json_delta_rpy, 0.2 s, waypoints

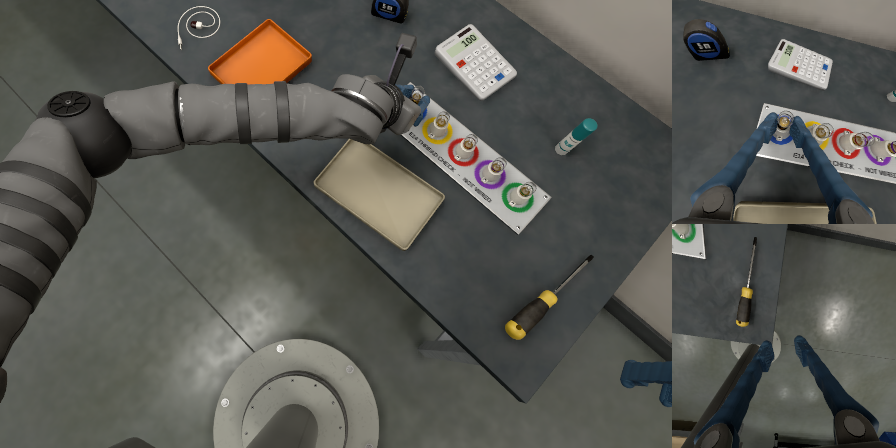R 420 -370 982, 1 0 -100, 1 -100 0, 34. L 736 71 854, 68 -18 -71, -24 -97 1, 20. Camera 283 3 1531, 25 12 -96, 45 -89 0

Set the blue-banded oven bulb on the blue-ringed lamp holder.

{"right": {"position": {"x": 0.1, "y": 0.0, "z": 0.0}}, "left": {"position": {"x": 0.0, "y": 0.1, "z": -5.0}, "grip": 0.11}}
